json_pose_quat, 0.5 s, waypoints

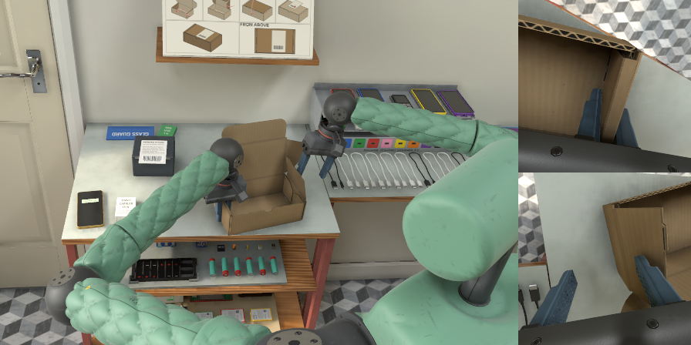R 785 -151 115, 0 25 -97, 1 97 25, 68. L 788 104 15, 0 0 -100, 1 100 0, 9. Base. Camera -291 508 1062, 72 -33 -61, -36 -93 8
{"right": {"position": [0.785, -0.151, 0.115], "rotation": [0.000, -0.004, -0.992, -0.127], "gripper": 0.068}, "left": {"position": [0.788, 0.104, 0.015], "rotation": [0.002, 0.004, 1.000, 0.002], "gripper": 0.009}, "base": [0.000, 0.000, 0.000]}

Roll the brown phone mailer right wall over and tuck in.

{"right": {"position": [0.786, -0.115, 0.085], "rotation": [-0.001, -0.008, -0.971, -0.239], "gripper": 0.065}, "left": {"position": [0.786, 0.103, 0.010], "rotation": [0.000, 0.008, 1.000, 0.000], "gripper": 0.006}, "base": [0.000, 0.000, 0.001]}
